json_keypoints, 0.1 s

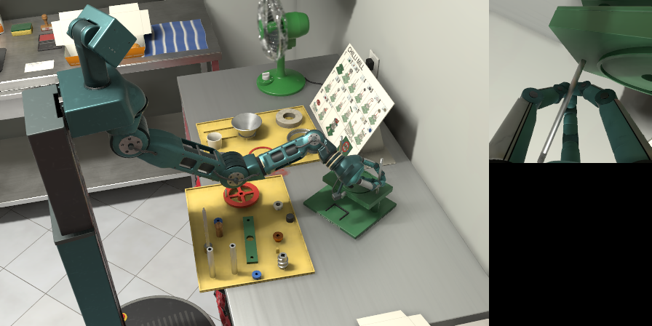R 795 -167 138, 83 -23 -50, 29 96 4, 0, tips 0 -7 152, 5 3 153, -5 3 152. Base. Camera -2 -1308 1356, 23 73 -64, 94 -33 -4
{"arm": {"points": [694.4, -139.2, 197.9, 791.7, -176.1, 137.3, 797.4, -157.0, 138.2], "thumb": [0.0, -6.7, 152.3], "index": [5.3, 3.1, 152.8], "middle": [-5.2, 3.0, 152.0]}, "base": [0.0, 0.0, 0.000]}

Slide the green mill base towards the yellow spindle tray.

{"arm": {"points": [679.9, -137.9, 206.4, 771.2, -194.7, 145.3, 788.8, -137.3, 147.7], "thumb": [0.0, 20.3, 133.3], "index": [-28.5, -16.8, 120.9], "middle": [27.6, -15.9, 122.1]}, "base": [-0.2, 0.0, 0.000]}
